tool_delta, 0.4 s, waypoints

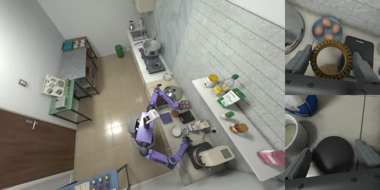R 599 1534 128, 57 71 41, 59 0 -81, 94. L 526 1328 560, 64 70 32, 45 0 -89, 86. Base. Camera 1553, -3 87 50, 100 4 0

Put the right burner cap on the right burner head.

R498500502500500500490 L500500500500500500493 B500500500
